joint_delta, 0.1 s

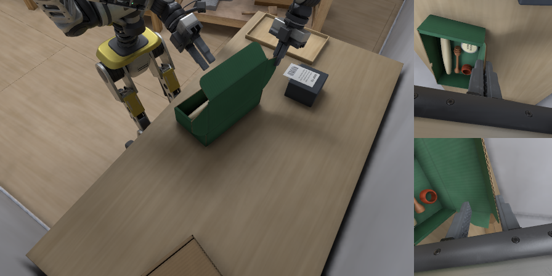R joints 143 18 -123 114 -112 60 15, 515 -47 1165, 86 1 -51, 51 -2 86, 40. L joints 102 25 -90 41 -65 94 -70, 598 184 1080, 1 -39 -92, 100 0 0, 2. Torso joints 403. Base. Camera 947 -458 1696, -39 37 -84, 69 72 0

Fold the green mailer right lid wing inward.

R513644502515643458335500 L501517501531498489510498
